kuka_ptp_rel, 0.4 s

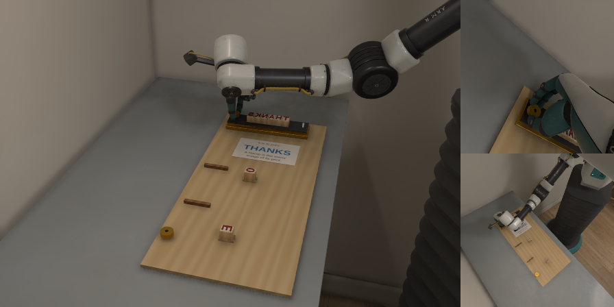R joints 33 23 57 -17 -102 103, 448 -534 48, 0 0 -100, -50 -87 0, 18, tips 14 30 124, 24 61 125, 7 63 125, -10 43 56, -22 41 51. Torso joints 398. Base. Camera 774 592 654, -23 -82 -53, -96 26 1

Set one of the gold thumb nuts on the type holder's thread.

PTP_REL {A1 10.46, A2 -0.50, A3 -17.17, A4 1.56, A5 -2.34, A6 15.69}
GRIP(2.1)
